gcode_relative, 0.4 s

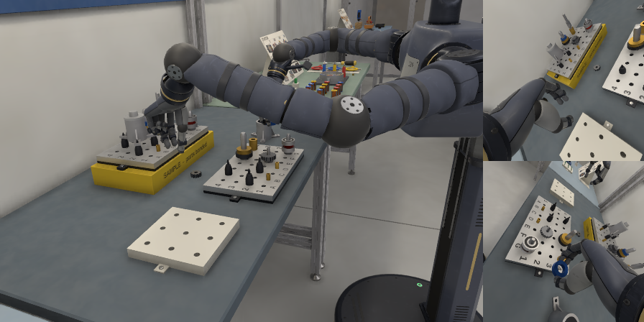R 499 -136 111, -1 0 -100, 51 86 -1, 33, tips 15 24 124, 24 72 125, 6 71 125, -10 43 56, -22 42 51. L 690 300 192, 0 0 -100, -70 71 0, 31, tips 15 -23 124, 24 -69 125, 6 -70 125, -10 -40 66, -22 -39 59. Base. Camera 425 1098 504, 13 -91 -40, -99 -12 -4

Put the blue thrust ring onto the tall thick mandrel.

T1 G91 G1 X49.5 Y77.5 Z21.0 A0.0 B0.0 C0.0 S17.8
